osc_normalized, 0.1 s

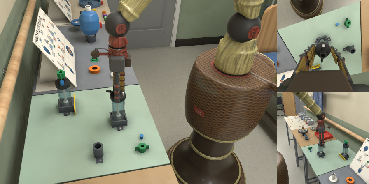R 549 -145 154, 1 0 -100, 62 78 1, 57. Camera 976 507 759, -50 -62 -61, -79 61 4

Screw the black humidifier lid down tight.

[0.000, 0.000, 0.000, -0.001, -0.002, -0.310, 0.28]
